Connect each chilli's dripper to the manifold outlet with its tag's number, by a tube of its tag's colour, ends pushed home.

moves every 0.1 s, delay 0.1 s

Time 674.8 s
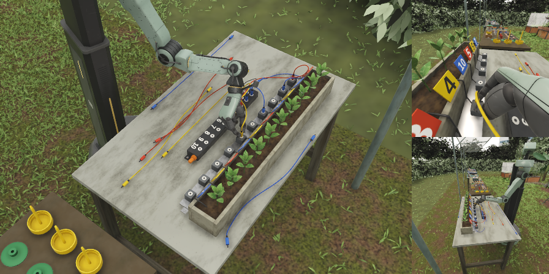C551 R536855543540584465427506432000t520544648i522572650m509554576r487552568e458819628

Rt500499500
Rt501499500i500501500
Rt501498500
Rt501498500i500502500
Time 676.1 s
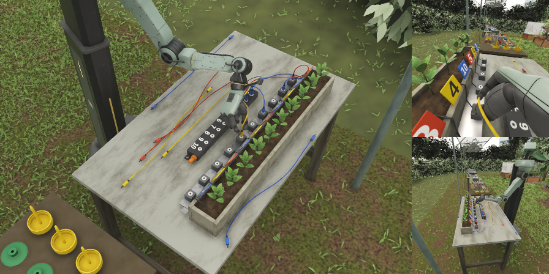C551 R537850542534587464427500432005t519539649i521573651m508553587r487549578e462817627

Rt500502499i500498499
Rt501508498i501492498m500500499r500500499
Rt500502500i500497500m500500501r500499500
Rt500501500i500499500m500500501r500499500
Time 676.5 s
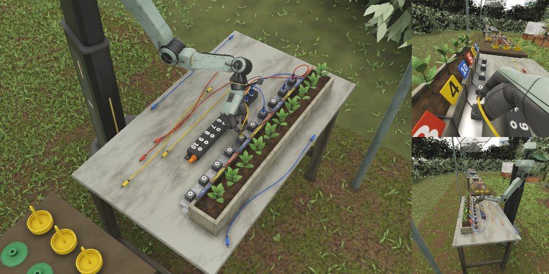C551 R537850542534587464427500432000t520544648i522568650m508552589r487549579e462817627

Rt501508498i501493498m500500498r500500498
Rt501513496i502488496m500500496r500500496
Rt501510497i502490497
Rt501508498i501492498m500500496r500500496
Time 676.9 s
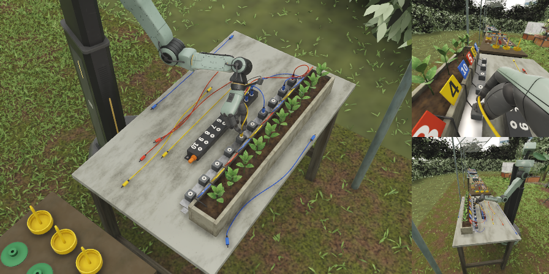C551 R537850542534587464427500432000t520546648i522566649m508552586r487548576e462817627

R500503500m500500496r500500497
R500505500i501493498m500500496r500500497
R500507501m500500496r500501497
R500509501m500500496r500501497
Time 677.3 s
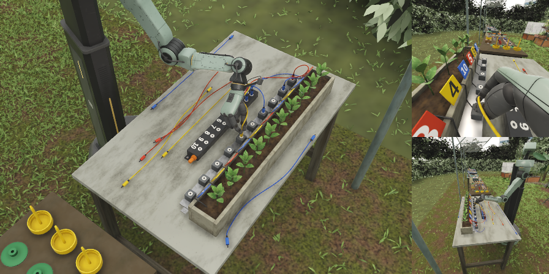C551 R537850542535586463427500432000t520546648i522566650m508553581r487548572e462817627

R500511501r500501497
R499512501m500500497r500501497
R499513501t500507498i501494498m500501497
R500514501r500501498
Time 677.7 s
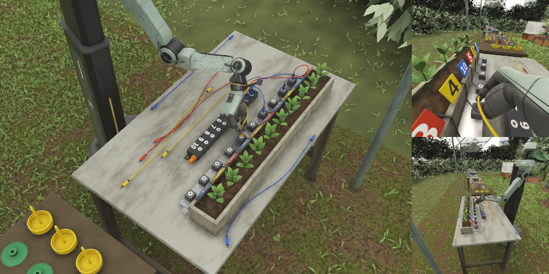C551 R536851543535586463427500432000t521545648i523566650m508553577r487550569e461817628

R500516501r500502499
R500517502
R501516503
R501514504t498508498i500493498
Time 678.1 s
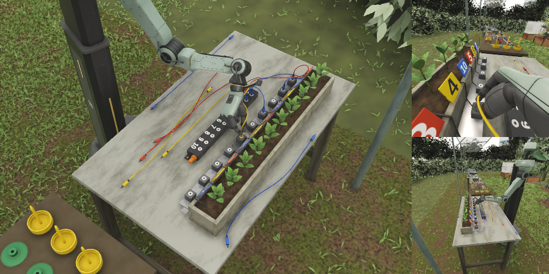C551 R537852542535586462427500432000t522546648i523566650m508554576r487552567e461817628

R500514503
R499515502
Rt499507498
R499515502502499502500t499506498i501494498
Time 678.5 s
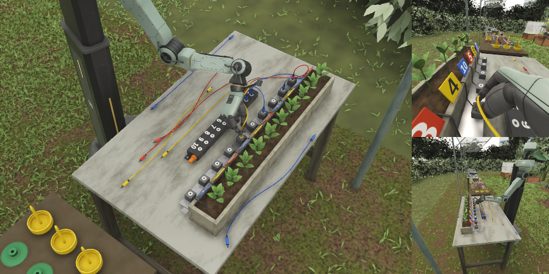C551 R537852542535585462427500432000t522546648i522566650m508554576r487552567e461817628

Ri500495498
Rt498505499m500500501r500500501
R499512502t498506498i500494498
R500505502t499509497i501491497
R501500501t499510497
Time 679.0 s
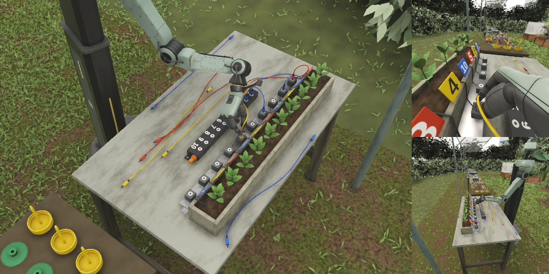C551 R537852542535586463428500431000t522546648i522567650m508554577r487552568e461817628

R500499501i501490497m500500499r500500499
R499499501t500508497i501491497
Rt499503499i500496499m500500502r500498503
Rt499496500i499503500m500499509r500496508
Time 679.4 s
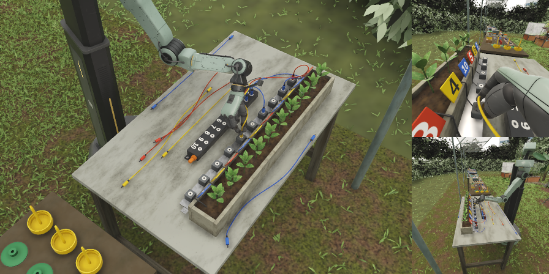C551 R537852542534587464428500431000t520546648i522567650m508554576r487551568e462817627

Rt499493500i499506500m500499512r500498507
R500500502t499493500i499507500r500499507
Ri499506500m500500506r500500506
Ri500502500m500500502
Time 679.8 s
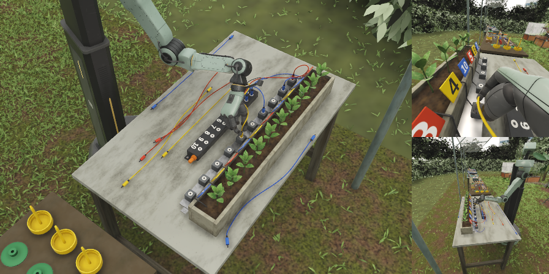C551 R537852543534587464428500431004t519540648i521573650m508553588r487549577e462817627

Rr500500502
R498497503t500499500i500501500
R493490511
R489483521
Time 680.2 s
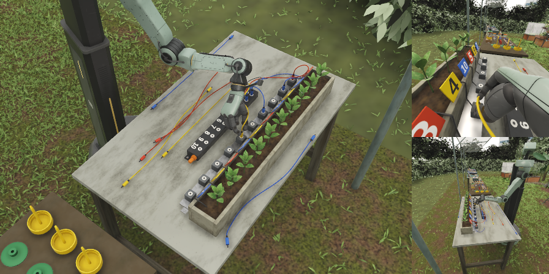C551 R536851544534587464428500431006t519538648i521574650m508552590r487548580e460818629

R490477530500499501500
R493475533502495503500
R497478529507485508500
R499485525510477513500
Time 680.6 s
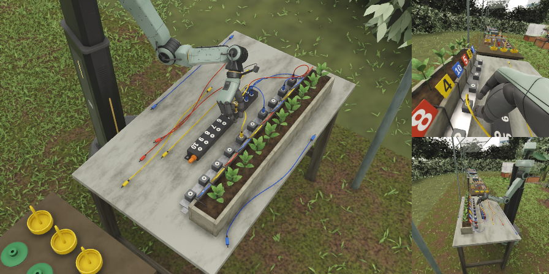C551 R532841557534589468432499426007t519538648i521575650m508552590r487548580e457821634

R500489523510474516500
R501491523509474516500
R502493525507474516500
R502496526505473516500
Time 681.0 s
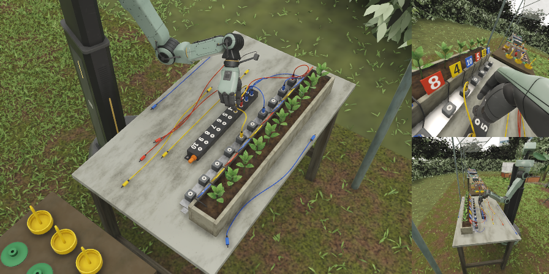C551 R532836568519598492466499406007t519538648i521575650m508552590r487548580e457821634

R503498526503473516500
R503499527501473516500
R502500528499473516500
R502502529498473515500
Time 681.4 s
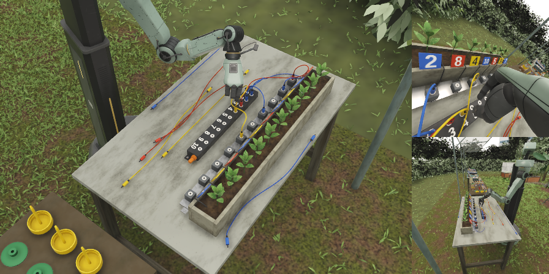C551 R532836581496600498507498400007t519538648i521575650m508552590r487548580e458822638

R502502529497472514500
R502502530495472514500
R502502530494472513500
R500502531493472511500
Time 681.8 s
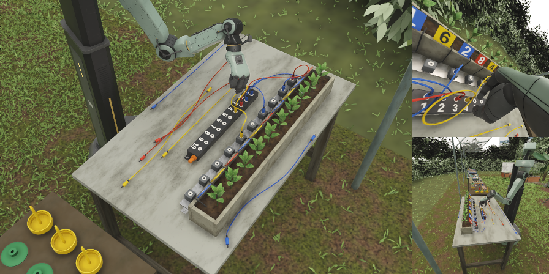C551 R532836595475595483554499416007t519538648i521575650m508552590r487548580e454824645

R500502531492472509500
R499503531491472509500
R498503531491472508500
R498503531491471506500
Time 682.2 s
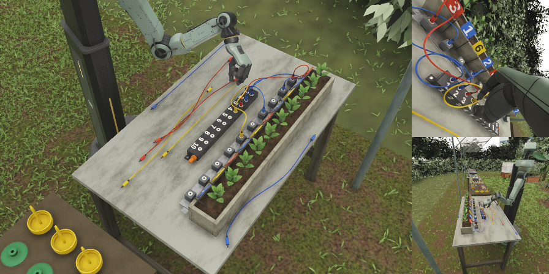C551 R532837606474588461582498442007t519538648i521575650m508552590r487548580e445829651

R497503530490471504500
R496503530490471503500
R496503530491471502500
R496503529491470500500
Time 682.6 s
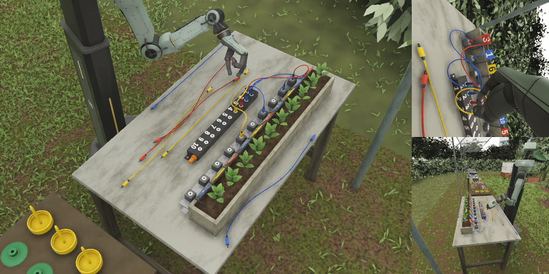C551 R531837619491579439599498484007t519538648i521575650m508552590r487548580e429833655

R495503528491470499500
R494503528492470499500
R494503527493470498500
R495503526494470497500
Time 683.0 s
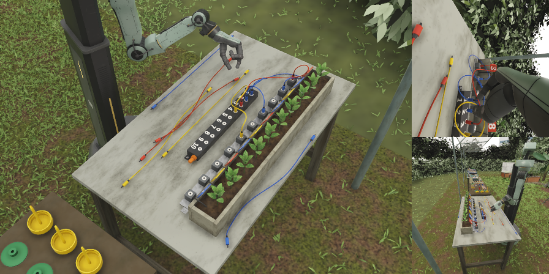C551 R531838632523570432595499530007t519538648i521575650m508552590r487548580e412835655

R495503525495470496500
R495503523496471496500
R496503521497473496500
R497502519498475496500
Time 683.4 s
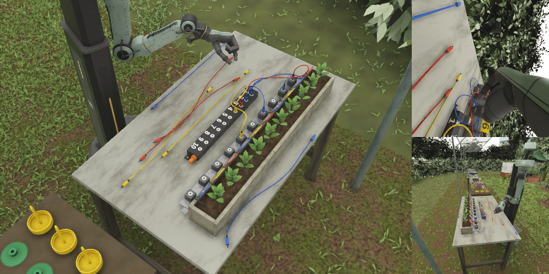C551 R530839643555562444572499569007t519538648i521575650m508552590r487548580e399834655

R497502518499476497500
R498502517499476497500
R498502517499475497500
R498503518500474497500
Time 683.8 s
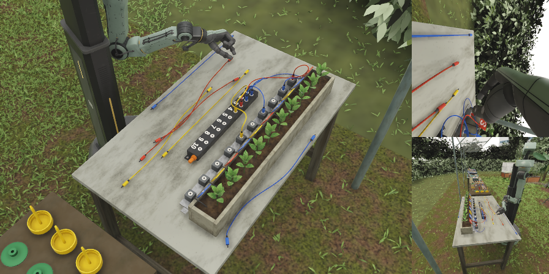C551 R529839654577556470538499593007t519538648i521575650m508552590r487548580e397834657

R499503519500472497500
R500503520500470498500
R501504521501468498500
R501508520502468498500
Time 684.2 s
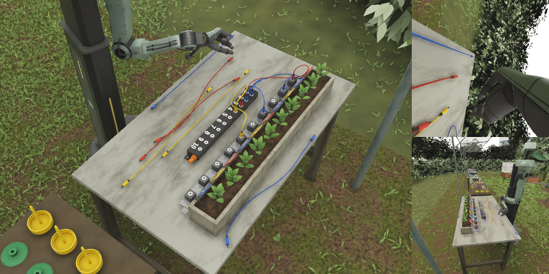C551 R529840663585552501500499600007t519538648i521575650m508552590r487548580e407835656

R501510517501470499500
R501507510501480500500
R501502503
hold
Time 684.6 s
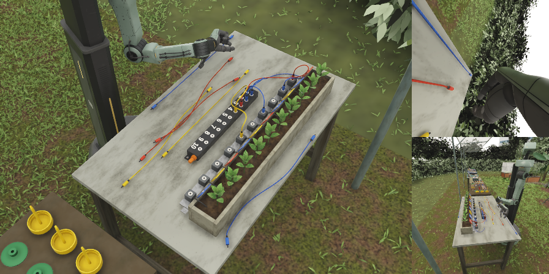C551 R529843671581550532465498594007t519538648i521575650m508552590r487548580e418834652

hold
R501511505500486501500
R503521509500473500500
R505526506500471500500
